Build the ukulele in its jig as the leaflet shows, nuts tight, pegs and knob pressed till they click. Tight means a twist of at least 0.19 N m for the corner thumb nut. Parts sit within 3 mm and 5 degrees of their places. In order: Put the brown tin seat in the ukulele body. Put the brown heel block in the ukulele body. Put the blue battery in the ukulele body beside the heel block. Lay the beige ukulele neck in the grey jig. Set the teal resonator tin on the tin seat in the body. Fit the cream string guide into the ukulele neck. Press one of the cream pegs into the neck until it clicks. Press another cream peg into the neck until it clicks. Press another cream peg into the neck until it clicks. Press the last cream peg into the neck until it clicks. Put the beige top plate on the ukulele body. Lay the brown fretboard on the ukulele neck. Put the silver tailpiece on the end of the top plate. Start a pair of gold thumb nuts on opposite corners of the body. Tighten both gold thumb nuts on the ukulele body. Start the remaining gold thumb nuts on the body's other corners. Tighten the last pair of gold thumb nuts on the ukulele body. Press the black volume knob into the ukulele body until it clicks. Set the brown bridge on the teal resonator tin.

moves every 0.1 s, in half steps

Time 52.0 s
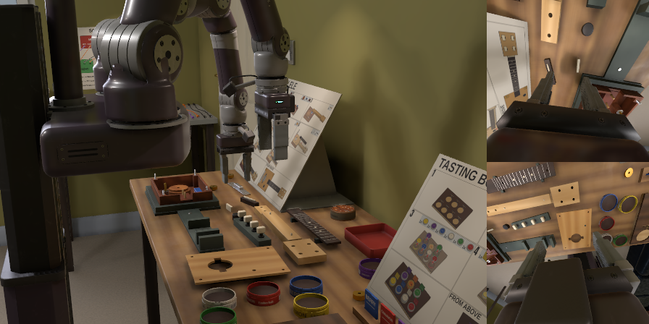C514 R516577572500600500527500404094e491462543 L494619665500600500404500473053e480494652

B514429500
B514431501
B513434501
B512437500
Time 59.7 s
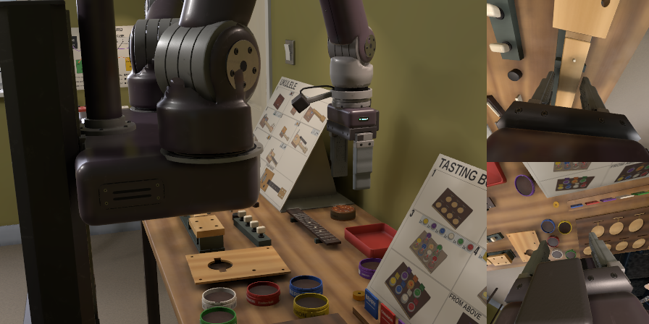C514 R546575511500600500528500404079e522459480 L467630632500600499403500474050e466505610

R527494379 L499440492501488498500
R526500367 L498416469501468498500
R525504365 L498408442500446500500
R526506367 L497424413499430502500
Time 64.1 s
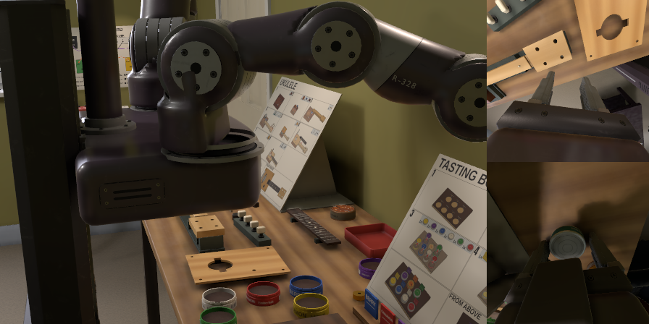C514 R610636416499600499526499403079e565526426 L466607590500600499471499404050e466480599

hold
R498498499500500500460
R498498499500500500460
R498498499501500498460
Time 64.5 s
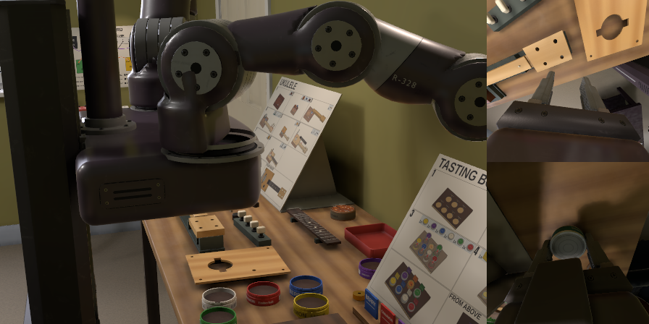C514 R610636416499600499526499403065e565526426 L466607590500600499471499404050e466480599

R498498499501500498490
R498494499500500500490
R497468500500500500490
R496436499
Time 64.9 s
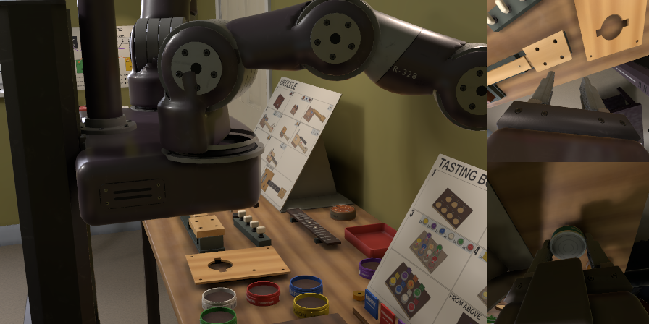C514 R610632416500600499526499403065e565523425 L466607590500600499471499404050e466480599

R481410496
R459402492
R422426488
R391462487
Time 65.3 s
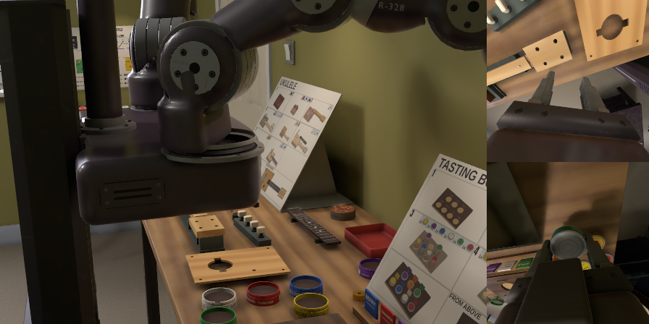C514 R598616414501600499526499403065e562501424 L466607590500600499471499404050e466480599

R372484495
R370494508
R372498525
R379500540
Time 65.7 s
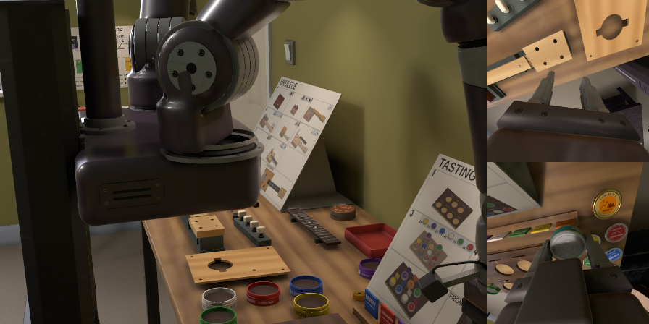C514 R572614417501600500526499403065e554490422 L466607590500600500471499404050e466480599

R386500557
R392500572
R406500584
R416500594
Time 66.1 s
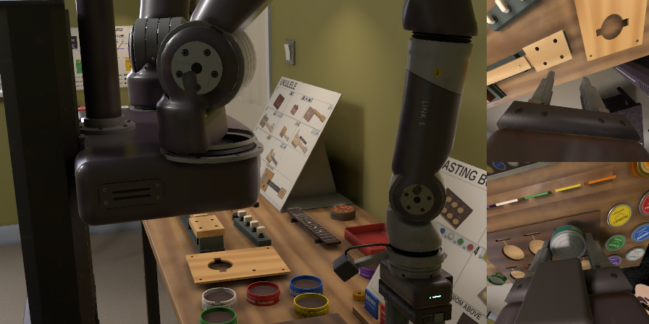C514 R550614433500600499526499403065e551487431 L466607590500600500471500404050e466480599

R424500603
R432498609503498502500
R443498615504492501500
R451500618504482501500
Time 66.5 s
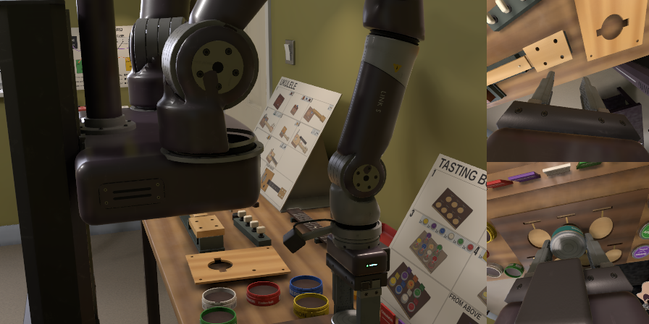C514 R537614457500600499530499405065e548488457 L466607591500600499471499404050e466480599

R458500618504468501500
R463500622503452502500
R470498622503442502500
R474498623503438502500
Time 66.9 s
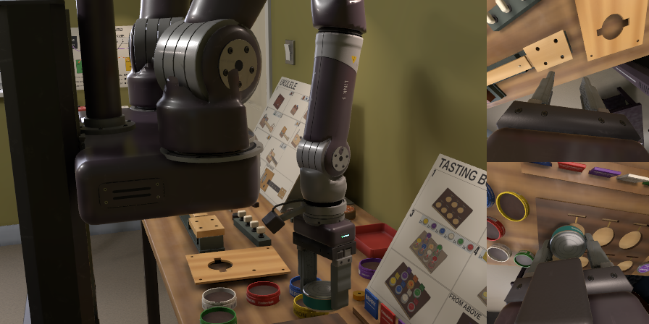C514 R529614483500600499561499421065e534487484 L466607591500600499471499404050e466480599

R480500625503436502500
R484500627502434501500
R489498626502432501500
R492498626503430500500e460514548 Le499500502
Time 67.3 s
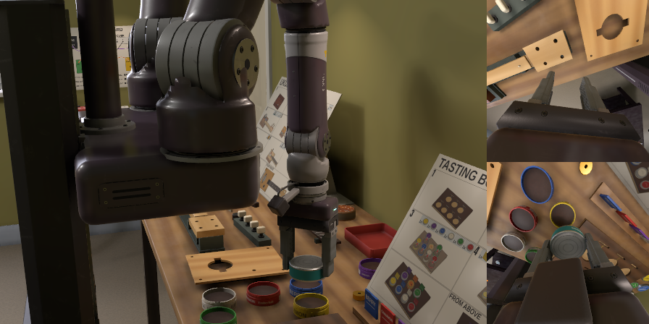C514 R526614510500600499591500459065e522488497 L466607591500600499471499404050e466480599

R492500626503432500500
R495498628502434501500
R500496629502438501500
R504498627502442501500
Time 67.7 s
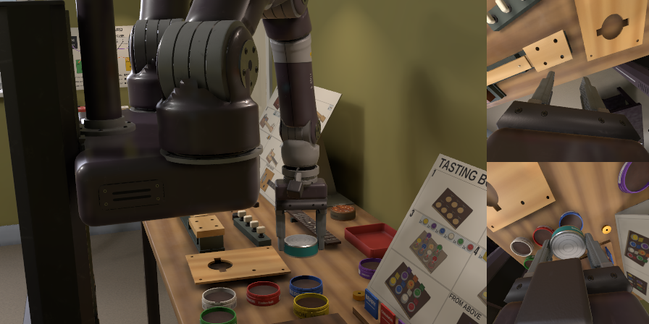C514 R526614537500600499600500505065e516493507 L466607591500600499471499404050e466480599

R506498614503452500500
R507498595504464501500
R506496556504478501500
hold
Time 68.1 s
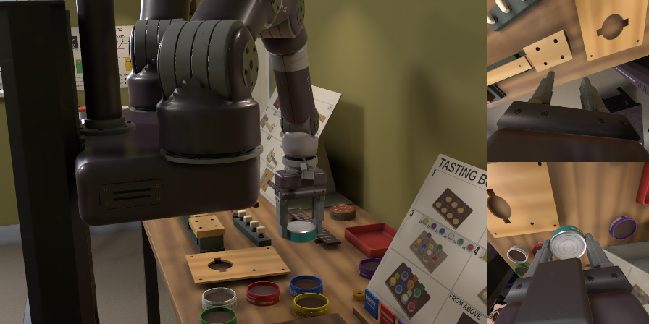C514 R527614553500600500596500527065e514501512 L466607591500600499471499404050e466480599

hold
R498498499500500500500
R500498500
hold
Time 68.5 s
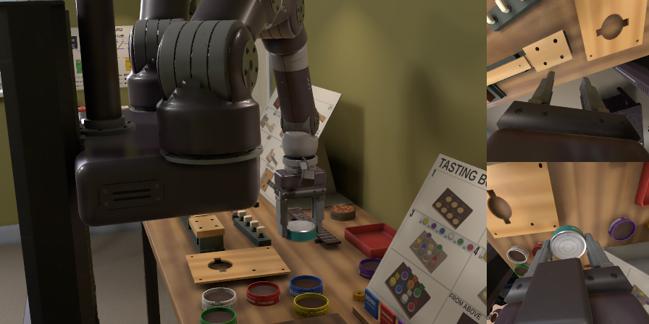C514 R527614553500600500596500527065e514501512 L466607591500600499471499404050e466480599

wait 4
R500498497
hold
hold
B500501500
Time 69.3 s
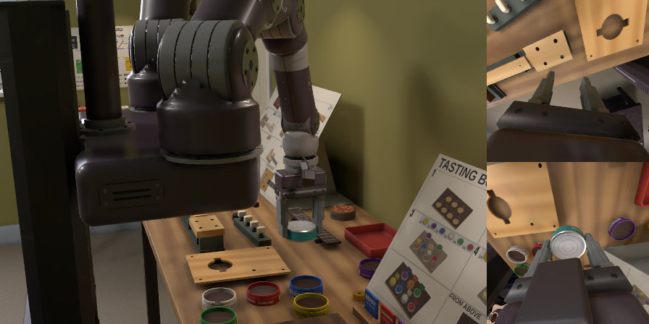C514 R527614553500600500596500527065e514501512 L466607591500600499471499404050e466480599

B499505500
B498510500
B496516500
B495522500
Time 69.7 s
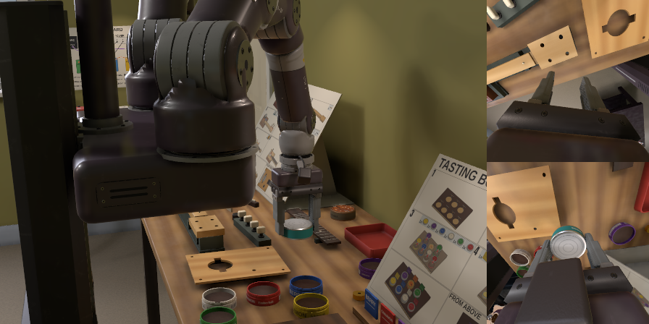C514 R525614558499600500596500527065e512501516 L464607595500600500471499404050e464480603

B494528500
B493532500
B492536500
B491541500
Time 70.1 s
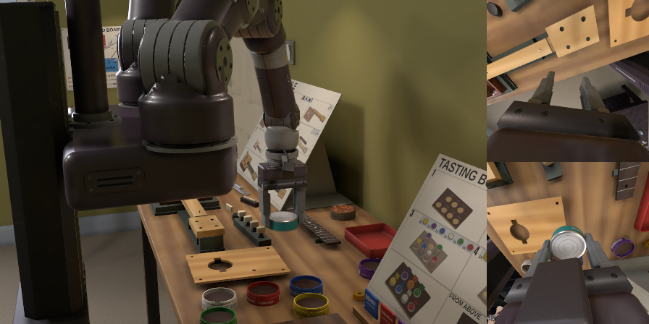C514 R518614571500600500596500528065e506501528 L457607608500600499471499404050e458480615

B489547500
B488550500
B488554500
B488556500
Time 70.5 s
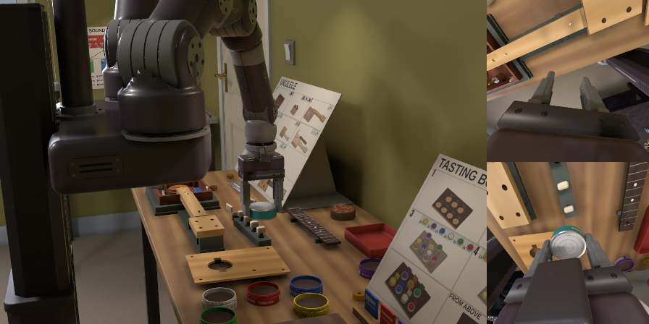C514 R507614591500600500596500528065e495501547 L446607628500600499471499404050e447480634

B487559500
B486561500
B486563501
B486565501
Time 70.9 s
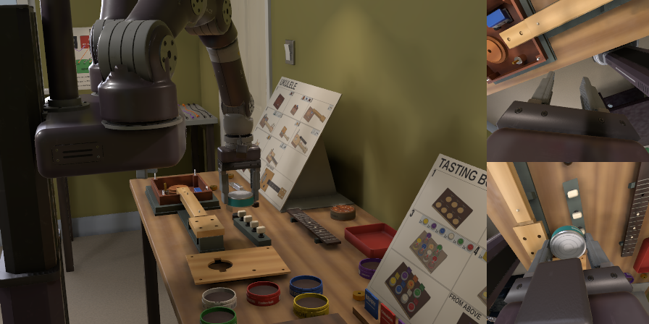C514 R494614615500600500596500528065e483501571 L433607652500600499471499404050e434480658

B486565500
B485566500
B485565500
B485565500
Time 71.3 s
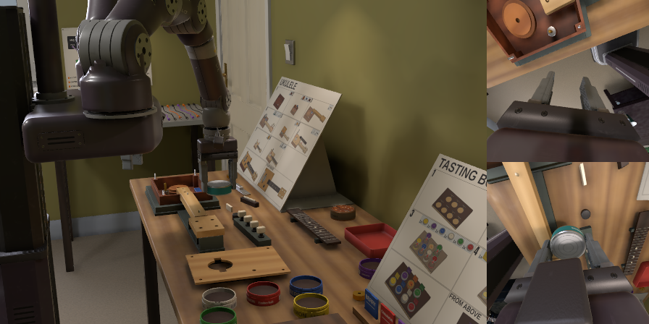C514 R480614640500600500596500528065e469501596 L419607678500600499471499404050e421480683

B486564500
B486562500
B487559500
B487558500
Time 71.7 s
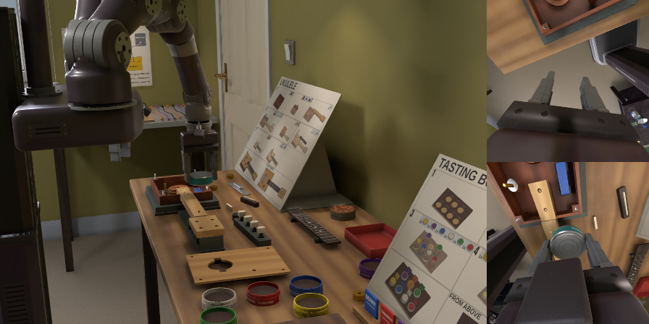C514 R467614664500600500596500528065e456501620 L406607701500600499471499404050e408480707

B488555500
B489551500
B489548500
B490543500
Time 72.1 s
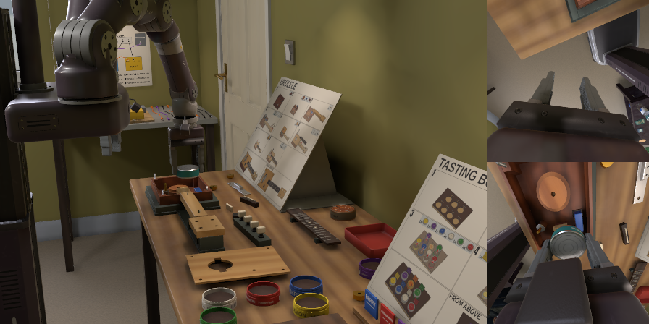C514 R456614684500600500596500528065e445501640 L395607721500600499471499404050e397480727

R501498496 B491539500
B492535501
B494530500
B495524500
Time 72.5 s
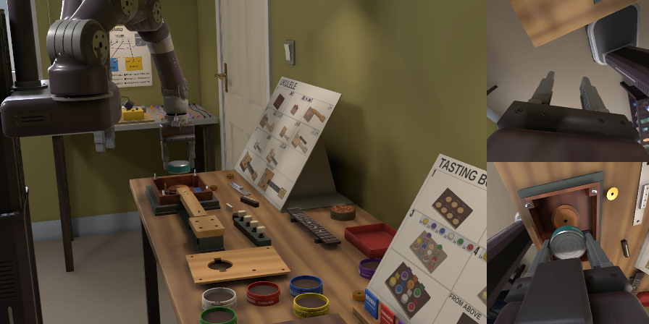C514 R449614696500600500596500528065e437501654 L388607734500600499471499404050e389480741

B496518500
B497513500
B498508500
hold
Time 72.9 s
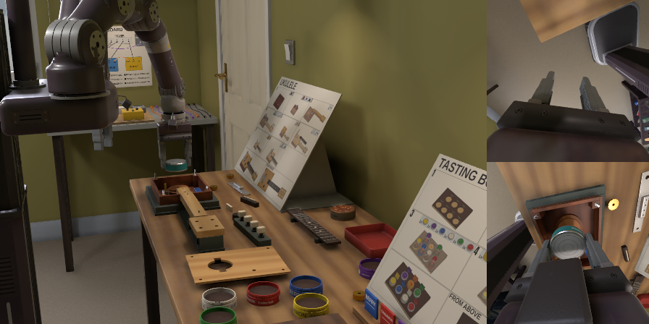C514 R447614701500600500596500528065e434501660 L386607738500600499471499404050e386480746

hold
hold
R502514494
R503532492
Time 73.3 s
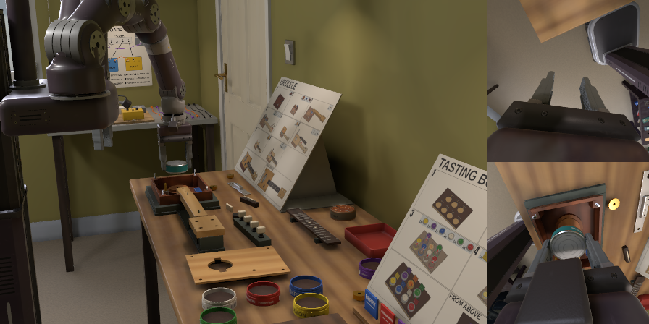C514 R447617700500600500596500528065e434502660 L386607738500600499471499404050e386480747

R503546492
R502546497501502498500
R500536497
R500520497
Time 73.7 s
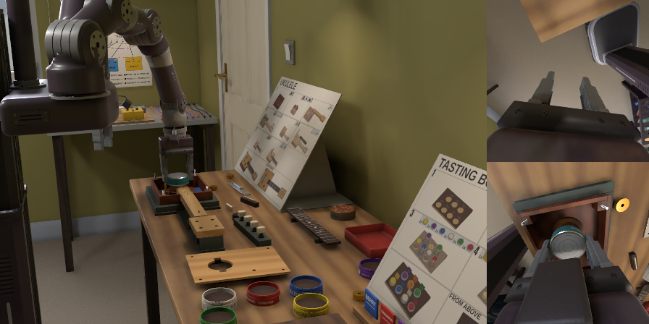C514 R448625700500600500596500527065e435510661 L386607738500600499471499404050e386480747

R500508497
hold
hold
R500504500498500499500
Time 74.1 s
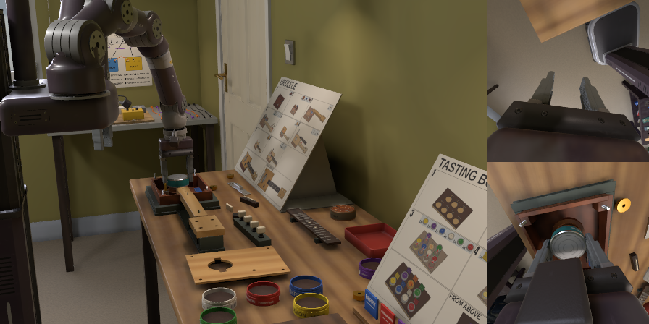C514 R448626700500600500596500527065e435511661 L386607738500600499471499404050e386480747

R500510503
R499510502
R500506500
R498504499
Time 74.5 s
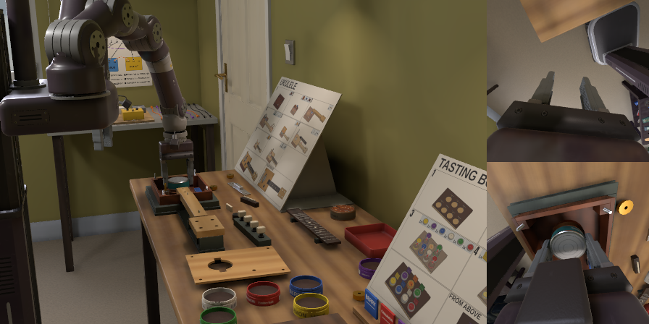C514 R448629700501600499596500527065e435514662 L386607738500600499471499404050e386480747

R498506499
R500506497
R500508497
hold
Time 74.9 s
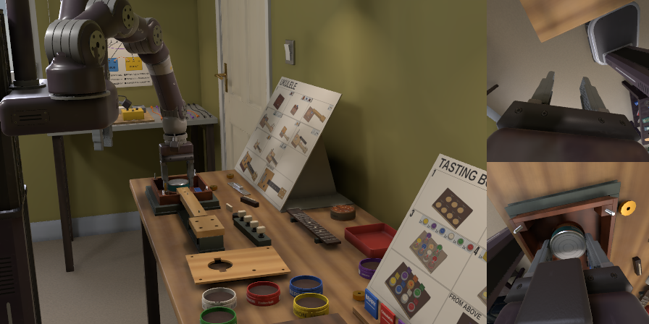C514 R448630700501600499596500527065e435516662 L386607738500600499471499404050e386480747

hold
hold
R500500497500500500511
hold
hold
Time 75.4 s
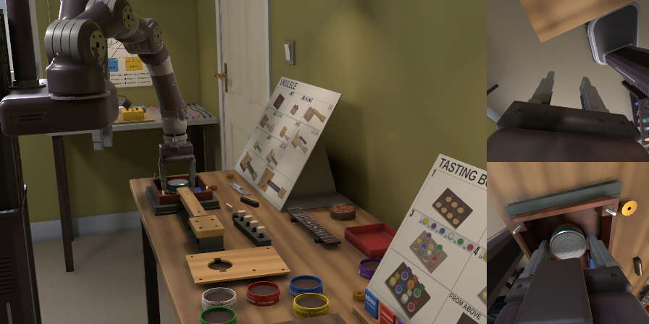C514 R448630700501600499596500527076e435516662 L386607738500600499471499404050e386480747

hold
R500482500
R498456499
R515442483500498503500
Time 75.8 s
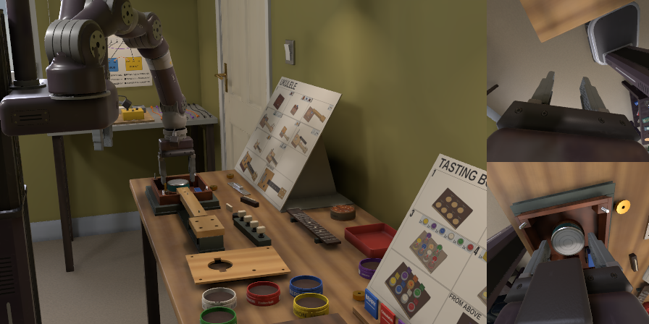C514 R448625700500600500596500527076e435512661 L386607738500600499471499404050e386480747

R542444459500494503500
R569458437500494500500
R580478425500492500500
R586494420500490500500
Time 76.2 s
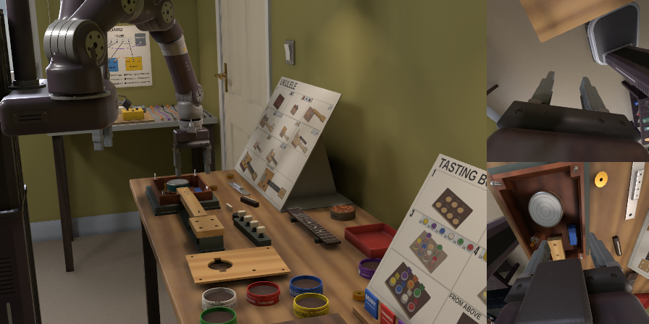C514 R463618687499600501595500533076e444501655 L386607738500600499471499404050e386480747

R586500420498490499500
R586506420498492499500
R586516420498492499500
R574530430498492499500
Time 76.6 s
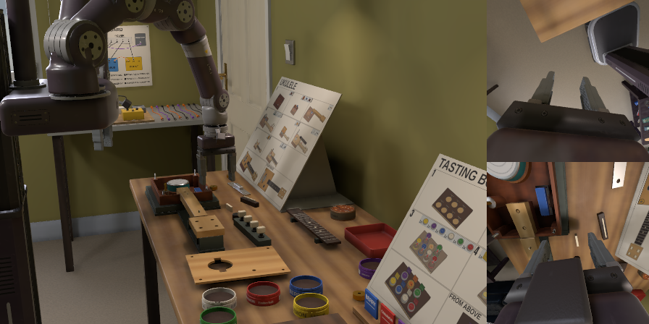C514 R481620671499600500592500539076e457501645 L386607738500600499471499404050e386480747

R554546447498494499500
R533546469
R513532485
R502516494501498498500
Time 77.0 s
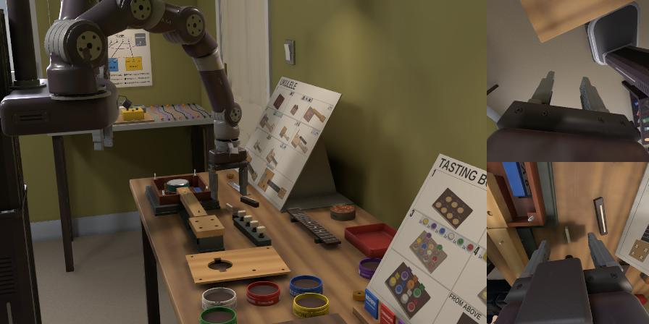C514 R487628666499600500591501541076e464509642 L386607738500600499471499404050e386480747

hold
R500500497
hold
hold
R498522499498502499460
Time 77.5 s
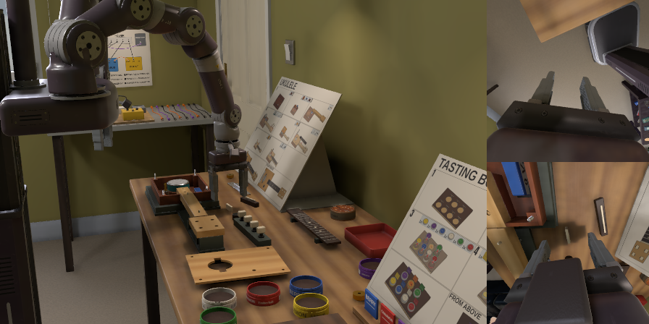C514 R487629666500600500591500541076e464510641 L386607738500600499471499404050e386480747

R498542499498502499460
R500538497500500497464
R500520497501500498500
hold
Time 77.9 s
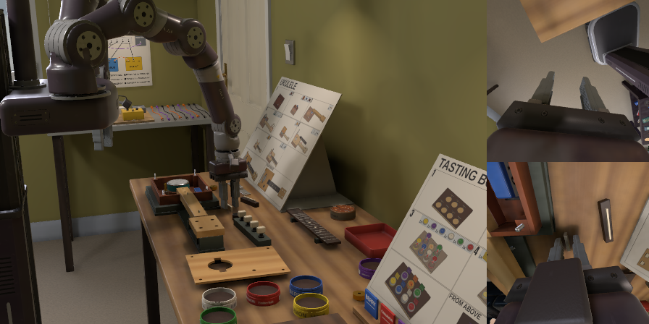C514 R487636666501600499591500541022e464517642 L386607738500600499471499404050e386480747

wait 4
R498498499
hold
hold
hold
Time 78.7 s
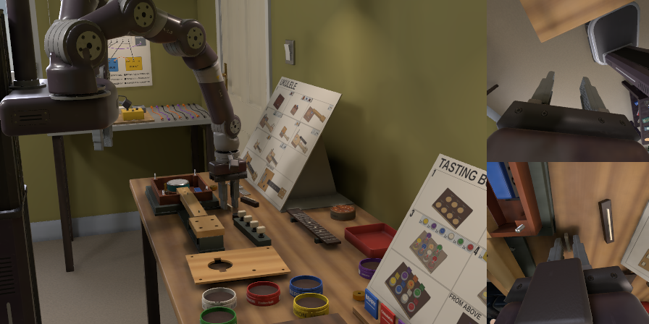C514 R487636666501600500591500540022e464517642 L386607738500600499471499404050e386480747

R498498499500500500478
hold
hold
hold
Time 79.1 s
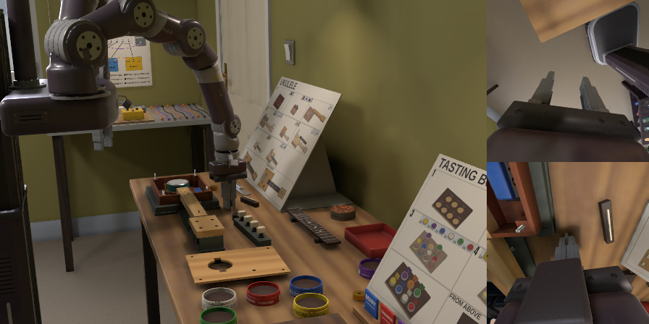C514 R487636666501600500591500540005e464517642 L386607738500600499471499404050e386480747

R500482497
R500452497502500501500
R497424490502508501500
R491402478499522502500
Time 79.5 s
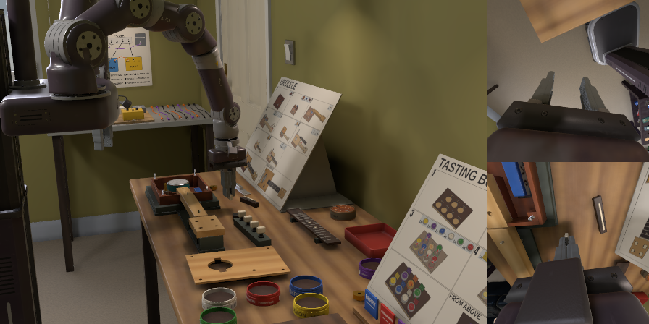C514 R487625665501600501593499536005e463508641 L386607738500600499471499404050e386480747

R484412454499544502500
R477448423499570502500
R473478405499586502500
R471492404499590502500
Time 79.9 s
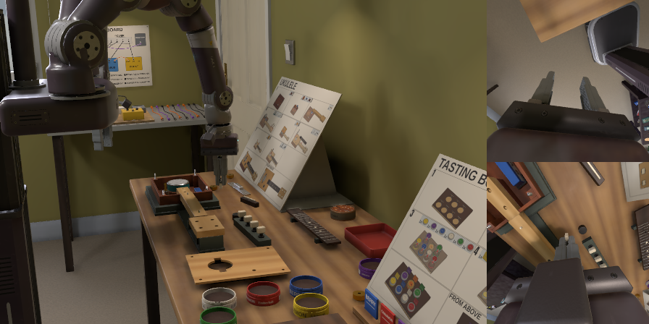C514 R482615649500600501599500486005e463492634 L386607738500600499471499404050e386480747

R472498407499592502500
R473500408499592502500
R473500408499590502500
R470500406497590500500e503490445 Le499500502
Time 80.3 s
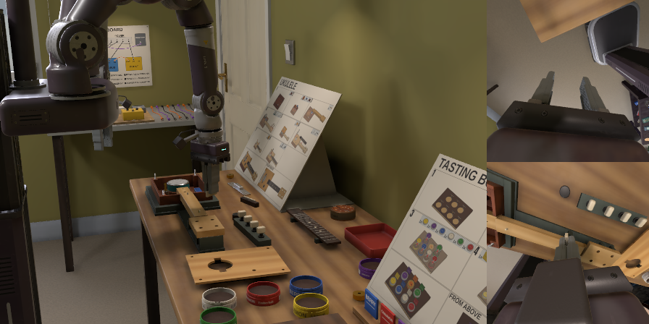C514 R477615630500600500568501427005e465489624 L386607738500600499471499404050e386480747

R472506407498586499500e497500440 Le498500503
R474518417500574500500e516512452
R481524439500552500500e533518472 Le502500504
R490522470500524500500
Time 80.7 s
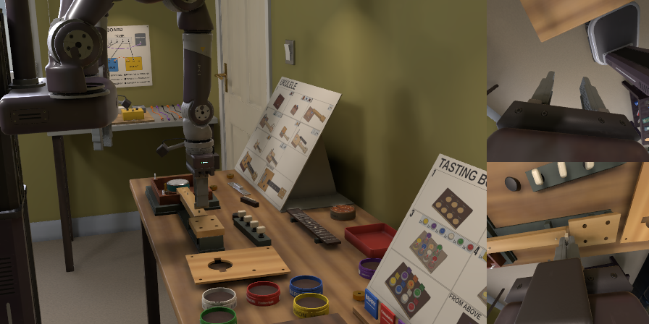C514 R472618615500600500528500404005e468490613 L386607738500600499471499404050e386480748

R498516493
hold
hold
hold
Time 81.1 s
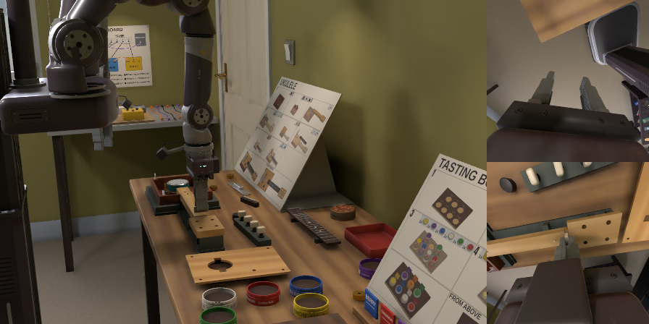C514 R472620615500600500527500404005e469492614 L386607738500600499471499404050e386480747

hold
R500506497
R498512499500502500500
R498512499
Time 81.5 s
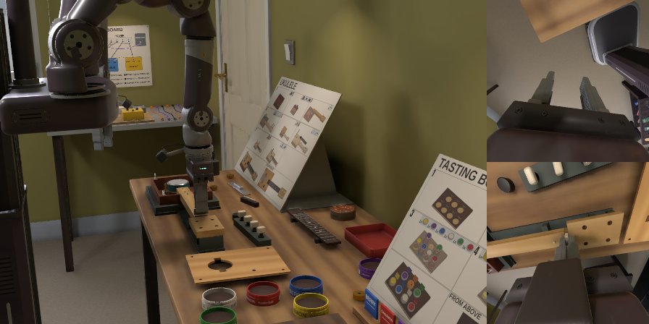C514 R472621615500600500526500403005e469494614 L386607738500600499471499404050e386480747

R498508499
R500504497
R500504497
R499504494
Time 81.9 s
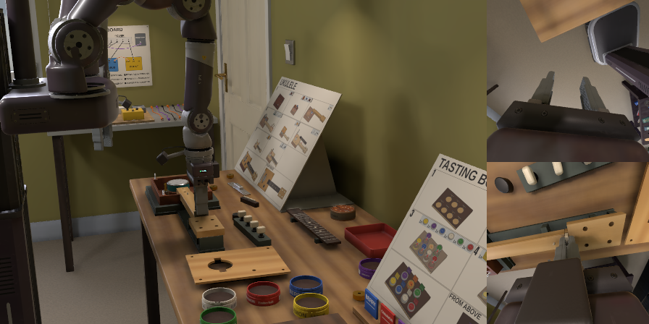C514 R472623615500600500526500403005e470495614 L386607738500600499471499404050e386480747

R499502494
R501502496
R500502497
R498504499
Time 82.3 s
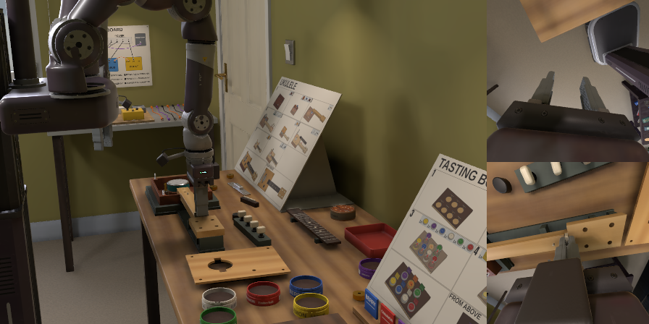C514 R472623615500600500526500403005e470496614 L386607738500600499471499404050e386480747

hold
R498502499
hold
hold
R498502499500500500520
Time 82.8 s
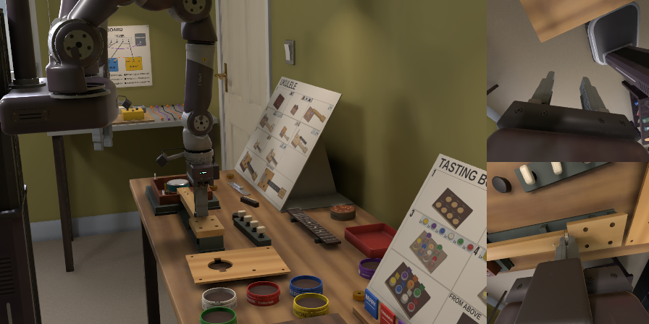C514 R472623615500600500526500403006e470496614 L386607738500600499471499404050e386480747

hold
hold
hold
R505482496
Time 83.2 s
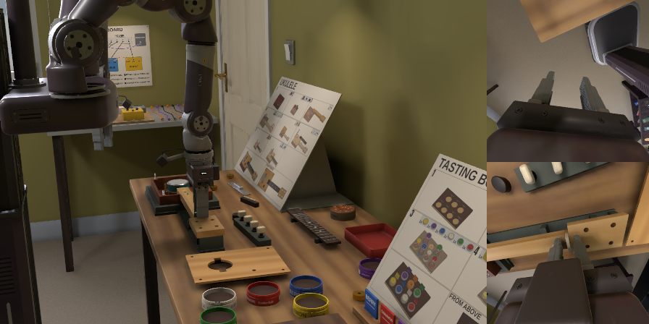C514 R472624615500600499526499404025e470496614 L386607738500600499471499404050e386480747

R513452492
R541444481503496500500
R582460463502492501500
R612482453500492500500
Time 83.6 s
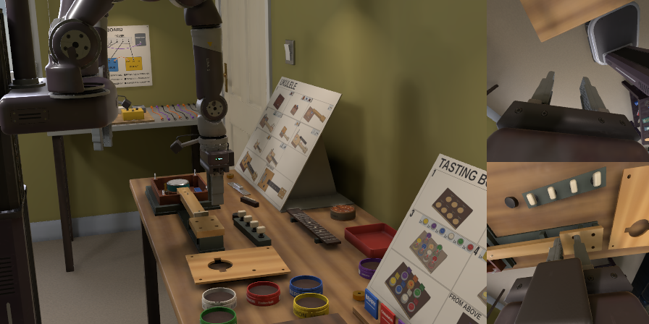C514 R484614610500600500530500404025e471488608 L386607738500600499471499404050e386480747

R624496450500492500500
R614514453500492500500e548534458 Le501500498
R591534460500494500500
R557540473498496499500
